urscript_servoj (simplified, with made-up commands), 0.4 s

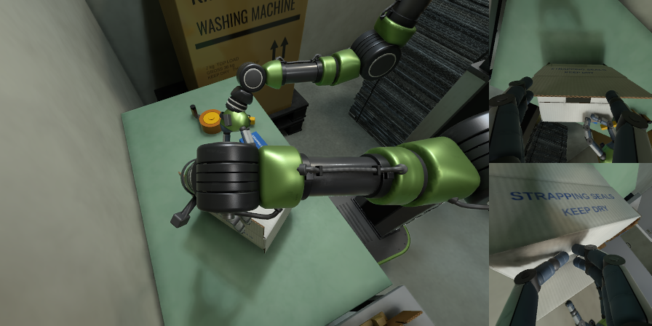R joints 12 9 85 28 -59 -140, 608 -172 1012, 18 77 -61, -78 48 39, 4, tips 0 -11 145, 12 10 146, -12 11 146. L joints -16 43 58 30 -74 136, 704 -18 1105, -7 -4 -100, 50 -86 0, 113, tips 0 65 149, 12 -65 149, -12 -65 149. Torso joints 808. Base. Camera 700 182 1553, -16 -53 -84, -93 36 -5
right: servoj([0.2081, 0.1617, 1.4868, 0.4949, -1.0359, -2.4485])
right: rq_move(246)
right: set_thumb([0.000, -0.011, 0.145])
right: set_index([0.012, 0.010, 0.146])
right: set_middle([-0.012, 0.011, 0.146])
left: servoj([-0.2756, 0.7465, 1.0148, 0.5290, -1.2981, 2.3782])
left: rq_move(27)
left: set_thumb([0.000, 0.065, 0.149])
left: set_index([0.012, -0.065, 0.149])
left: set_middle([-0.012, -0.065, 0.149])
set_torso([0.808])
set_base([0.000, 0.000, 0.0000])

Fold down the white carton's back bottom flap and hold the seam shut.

right: servoj([0.2063, 0.1638, 1.4647, 0.4843, -1.0280, -2.4515])
right: rq_move(201)
right: set_thumb([0.000, -0.034, 0.151])
right: set_index([0.012, 0.010, 0.147])
right: set_middle([-0.012, 0.010, 0.147])
left: servoj([-0.2725, 0.7336, 0.9419, 0.5608, -1.2369, 2.3288])
left: rq_move(1)
left: set_thumb([0.000, 0.072, 0.145])
left: set_index([0.012, -0.071, 0.147])
left: set_middle([-0.012, -0.071, 0.147])
set_base([0.000, 0.000, 0.0003])
